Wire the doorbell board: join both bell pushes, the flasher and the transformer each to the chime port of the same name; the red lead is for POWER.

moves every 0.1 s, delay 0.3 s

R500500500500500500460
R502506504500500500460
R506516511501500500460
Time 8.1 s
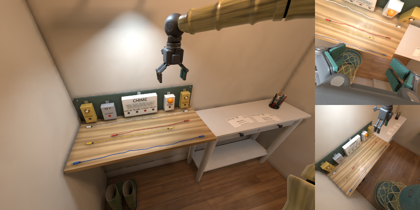C535 R516562396500600500597500525112e607488318

R512530520504500501460
R516541528509500502460e514517509
R519547533513500504460e519520508
R521550536516500505464e520520506
R521550536519500505500e520519504
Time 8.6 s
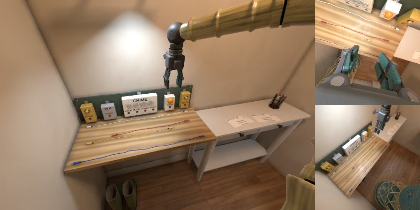C535 R520571403499600505597500525047e608490320

R520551536520500505500e517519505
R520551536519500505500e513518507
R521550536519501505500e509518509
R519547534518501504500e505517511
R516541530517500504500e497511512
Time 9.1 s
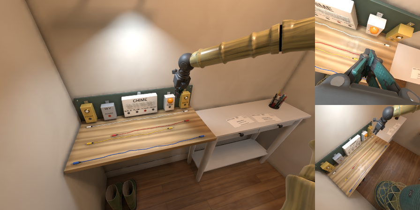C535 R531599423491593535597500525000e617501324

R514537527515500504500
R513539528513500503500
R512541531512500503500
R508537529508500502500
R504528524505500501500
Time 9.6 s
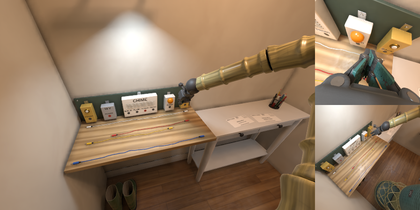C535 R542625442485577562597500524000e619514334

R498516516
R496509509
R497503505
R500502502
hold
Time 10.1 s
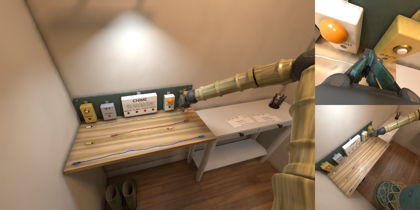C535 R543639453483571568597500524000e621528341

hold
hold
hold
R496508510
R492516520
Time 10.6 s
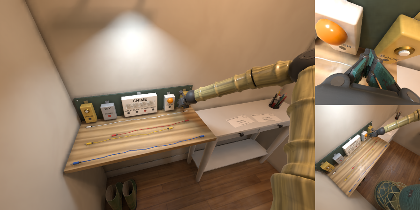C535 R543640454483571568597500524000e620530342

R491522519
R494522512
R499516504
R500509500
R500504500
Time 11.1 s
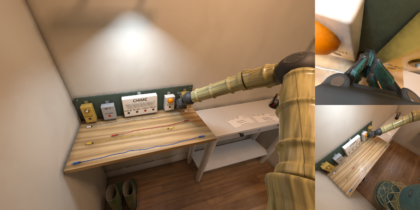C535 R541647461483572568597500524000e615534347

R499502498
R502500489
R505500478
R508500470
R509500466
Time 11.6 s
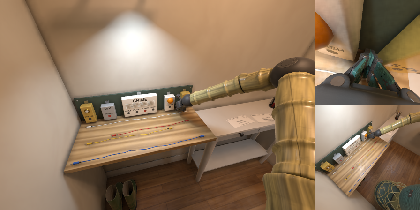C535 R541651461483571568597500524000e615539350

R510500465
R512499466
R512494471e522497480
R509487477
R504478487
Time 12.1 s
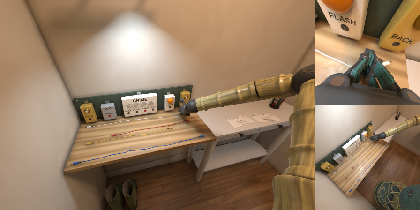C535 R546651444483571568597500524000e628541341

R501473496
R499477500499500500500
R499485501
R500492501
R500496501
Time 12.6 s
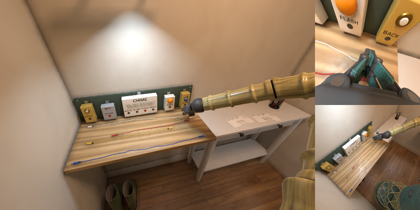C535 R549641436483571568597500524000e637536332

hold
hold
hold
hold
R501501499496512499540
R502503499492524499540
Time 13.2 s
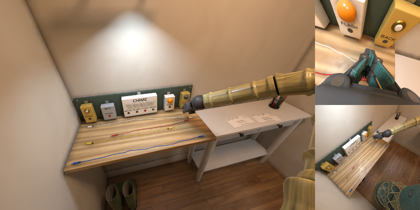C535 R549638436483571568597500524000e636533331

R501503500490529499540
R501502499489530500529
R502501498489530501500
R502502499489530502500
R501502500490530503500
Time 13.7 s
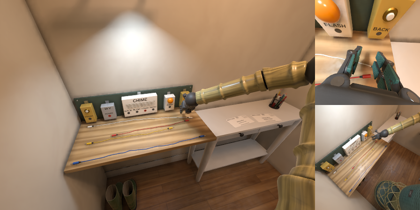C535 R551640436508580559599501485050e624527338

R500501499491530504500
R501501498491529506500e485505512
R501501498492529507500
R502502499493529507500e493510509
R500501500494529508500
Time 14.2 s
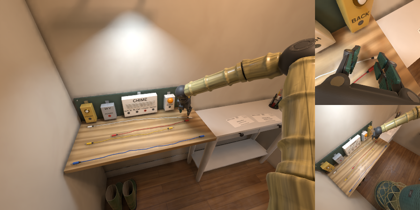C535 R551640436527590535579500439050e611524345

R500502499495529509500
R500501499496530510500e504511503
R502505499497536512500
R504508500498539514500e515515498
R503506501499526509500e512511498
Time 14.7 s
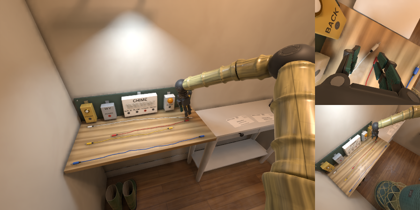C535 R552642435524597509534500406050e608529350

R502503500500509503500
hold
hold
hold
hold
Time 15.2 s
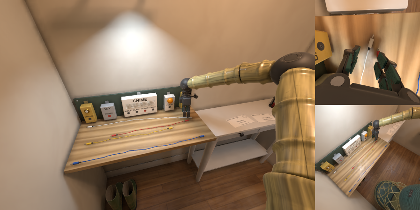C535 R553645435510599499490500400050e612535349

R503506500500500500475
R506512500
R506514500
R503513500500500501500
R500510499
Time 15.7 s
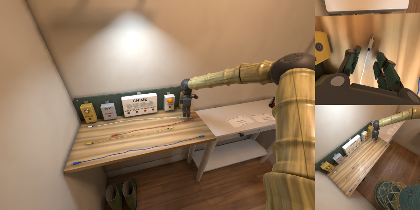C535 R554646435510599499490500400036e613535350

R499508499
R499506499
R500506500e500505502
R500504500e501505501
hold
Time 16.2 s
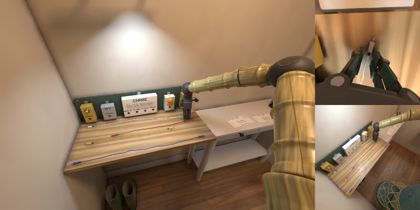C535 R555653435509600499490500400025e613538351

hold
R500502500500500499475
hold
hold
R499502499499500500500
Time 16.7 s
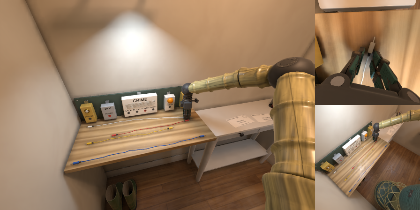C535 R555653436509600499490500400025e613539351

hold
hold
R500491499500498500500
R500480499500493500500
R500477500500483500500e508494493
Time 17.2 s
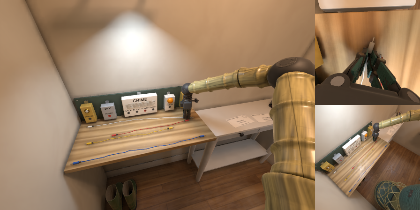C535 R555653436509600499490500400011e613539351

R500482500500474500500e510499494
R501488501500471500500e510500494
R501489501500470500500e510501494
R501489500500469500500e510502494
R502489500500469500500e511503494
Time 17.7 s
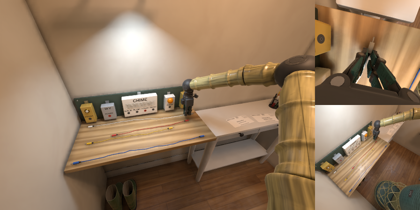C535 R556645436509600502525500403011e617537347

R503490500500470500500e511503494
R503490501500470500500e511504494
R505491502500470500500
R506493502500470500500
R507495503500469500500e511508495
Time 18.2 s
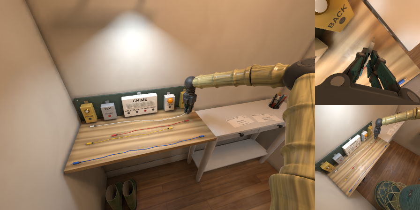C535 R557640436507600507571500429011e622538345

R507497504500469500500e511511496
R507500506500470500500
R505502507500470500500
R502506509500470500500
R500508511500473500500e498512506
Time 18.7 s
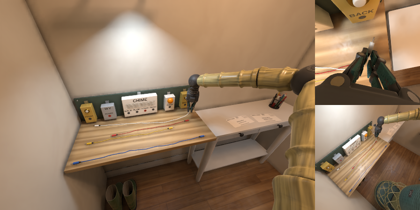C535 R561637438502600509598500480011e628541341

R499509511500483500500
R498509509500493500500
R498505507
R498503504
hold
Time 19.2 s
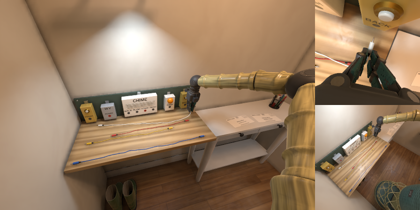C535 R562641443498600508597500523011e628546343

R499500500
hold
hold
hold
R499499500500499500500
hold
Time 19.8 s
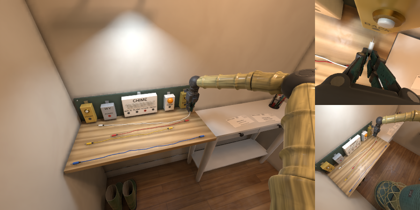C535 R561642445498600508597500524011e626547345

R499499499
hold
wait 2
R498500505
R497500509
R496499508
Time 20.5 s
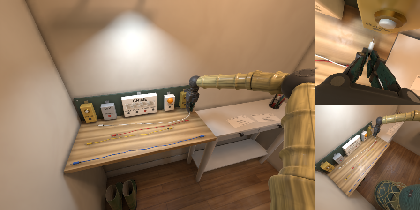C535 R561642445498600508597500525011e626547345

R498499506
R498499506
R497500507
R498500505
hold
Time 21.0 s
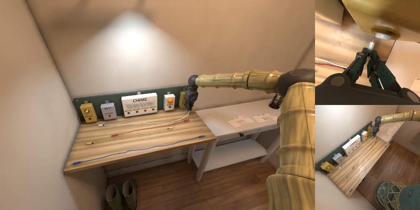C535 R560642449498600508597500525011e623547347

hold
hold
hold
R498499503501500500500
R498499507
R497499509502500500500
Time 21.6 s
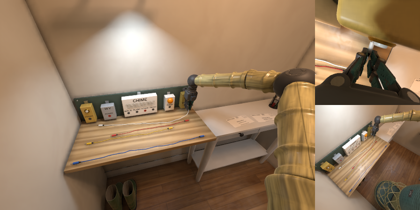C535 R560642451498600508597500525011e621547349

R497499510e497504503
R497499509
hold
R498499508
hold
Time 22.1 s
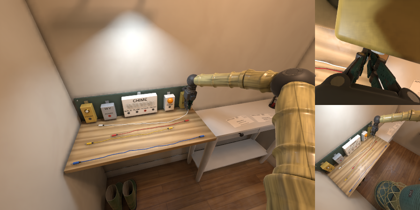C535 R559642453498600508597500525011e620548350

hold
hold
R499499503
R500499500501500500500
R500499499
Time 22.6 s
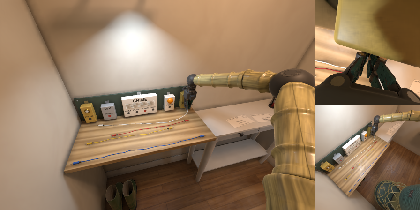C535 R559642454498600508597500525011e619549351

hold
R498499500500500500500
hold
R499499500500500500517
hold
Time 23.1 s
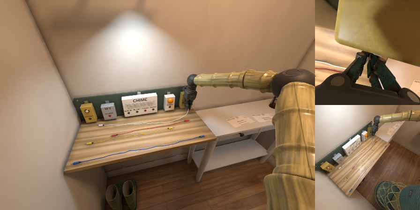C535 R559642453498600509597500525011e620548350

hold
hold
hold
hold
R501490492
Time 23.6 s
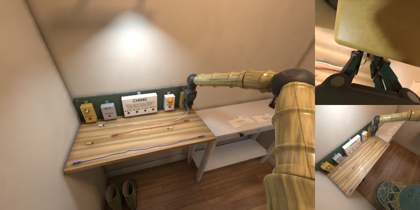C535 R559642453498600508597500524028e620548350

R502480483
R502474469500499500500e524489479
R496478458500497500522
R475487463500494500500
R451495475499491500500e488491506
R437500483499488500500e475494517
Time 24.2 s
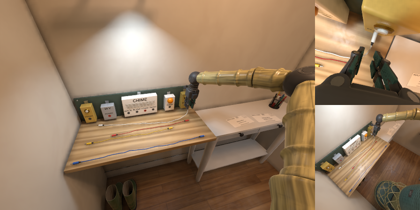C535 R560634443498600509597499526028e626544345

R435501486499486500500e469494520
R437500486499485500500e466494520
R438500487500484501500e465496520
R437501488500484501500e465497519
R438501488500484500500e462498519
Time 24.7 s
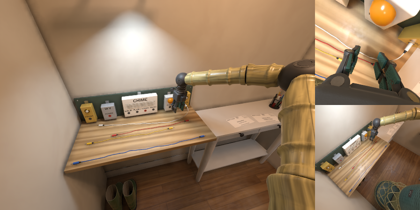C535 R532632431497600508589499545050e620540347

R437500487500483500500e460499518
R438501487500483501500e459501517
R438500488500484501500e458501516
R438501488500484501500e457503515
R437501488500484501500e455504514
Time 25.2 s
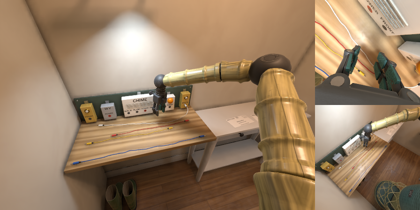C535 R498633424495600506571499571050e599538358

R438501487500484500500e454505512
R438500487501484500500e453504510
R438500487501484501500e452507509
R438501488500484501500e450510508
R438501488500484501500e449511506
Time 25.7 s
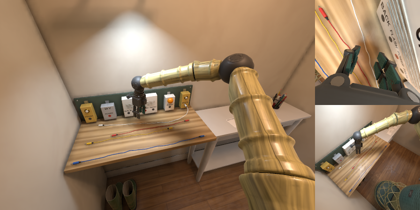C535 R463633418493600504546500589050e574539366

R438501488500485501500e448510503
R439503488501488501500e447511501
R443509491501491500500e449515499
R450515494501494500500e453518498
R462519498500497501500
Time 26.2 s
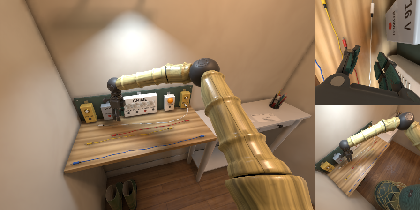C535 R429634411491600501518500598050e546544369

R474518501
R485514502501500501500
R491510502
R496505501
R499502500
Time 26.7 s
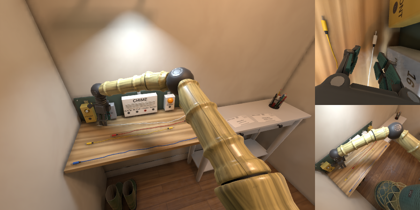C535 R407642409491600500510501599050e522553368

R500500500
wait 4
R501501500
hold
hold
hold
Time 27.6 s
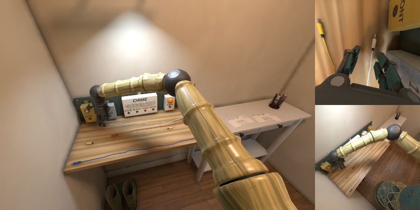C535 R405644409491600501510500599050e520555368

R497508503500493500486
R495516505500488500500
R495518504500490500500e494519502
R496514503500493500500
R498510500
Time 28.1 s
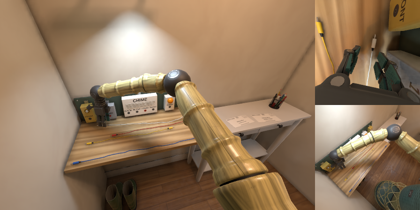C535 R405646410491600501506500600050e519556368

R499507500
R500504500
R500502500
R500502500500500500464
hold
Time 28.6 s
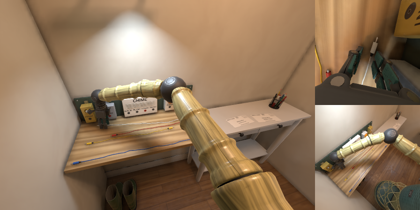C535 R404653411491600500495500600036e516563369

hold
hold
hold
hold
hold
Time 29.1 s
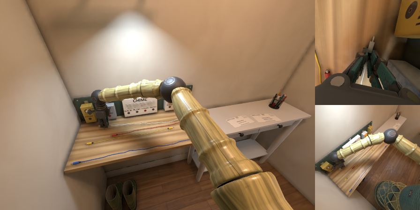C535 R404654411491600500495500600011e516563369

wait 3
R502492493
R504481486500502500500
R508469481500510500500e517472499
R513465478499519500500e520466498
R520470482499525500500e523467498
R526477489499529499500e525469497
